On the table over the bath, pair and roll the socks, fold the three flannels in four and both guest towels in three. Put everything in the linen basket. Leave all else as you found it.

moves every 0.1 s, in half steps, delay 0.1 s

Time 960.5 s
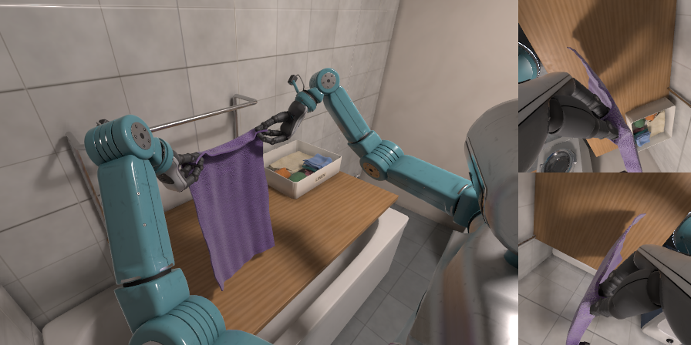C531 R499564418408508461507600503000t513537626i521549625m504549626e587585412 L461564378533509594503400508000t514458626i522446626m504449627e474583290

R482502524500506500500 L482502524501494499500
R483500526500506500500 L480502523
R481500527 L480500523500496500500
R483502526501504501500 L480500523500494500500
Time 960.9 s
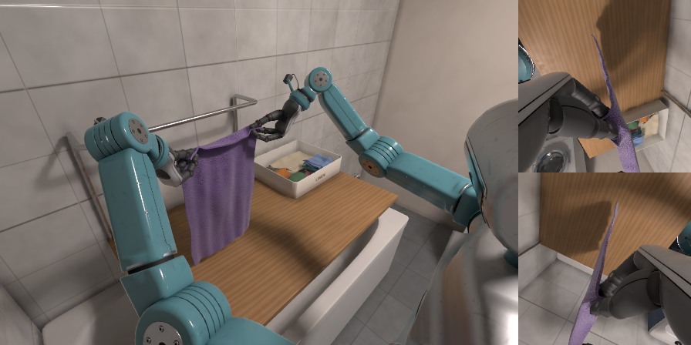C531 R495565423407508464508600502000t513537626i521549625m504550626e585581411 L457565383530508595502400508000t514458626i522446626m504449627e476580294

R483502526501506501500 L480500523500494500500
R483500526500506500500 L480502523500494500500
R483500526500506500500 L482502524
R482502524499506501500 L480502523501496501500
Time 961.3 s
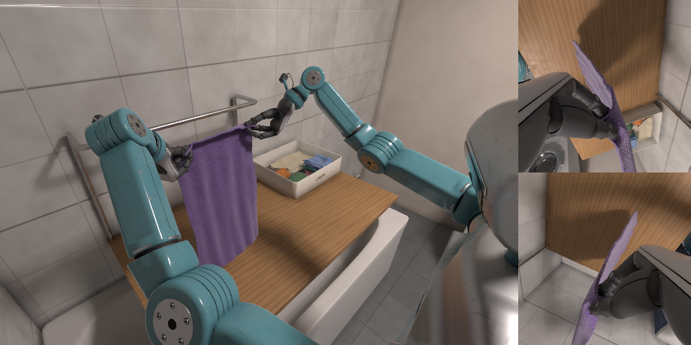C531 R491565429406508468507600503000t513537626i521549625m504550626e583576409 L453565389527508596502400508000t514458626i522446626m504449627e479575298

R483502526 L480500523501494501500
R484500525500504500500 L482500522501494499500
R486500520 L485500519
R489500515500504500500 L488500513500496500500
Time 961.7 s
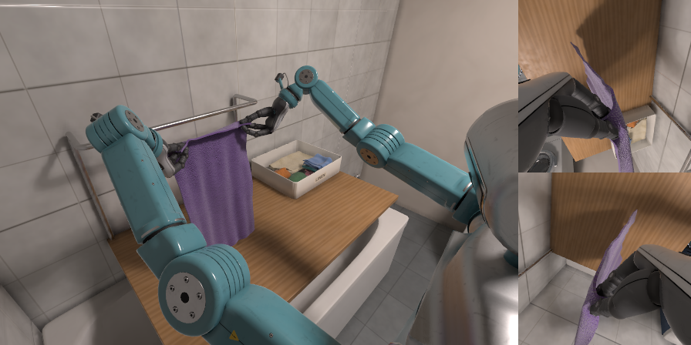C531 R487565434405507470507600502000t513537626i521549625m504550626e580569405 L449565393525507597501400507000t514458626i522446626m504449627e483569303

R492500512501504501500 L491500508
L496500504
R500500503500502500500
hold
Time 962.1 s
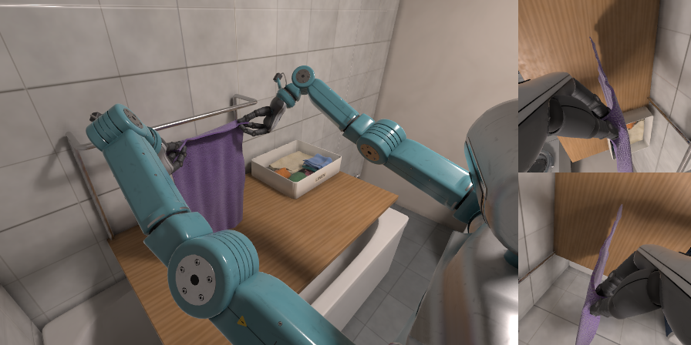C531 R486565435404507471506600502000t513537626i521549625m504550626e579567403 L448565395523507597502400507000t514458626i522446626m504449627e485567304

hold
hold
hold
hold
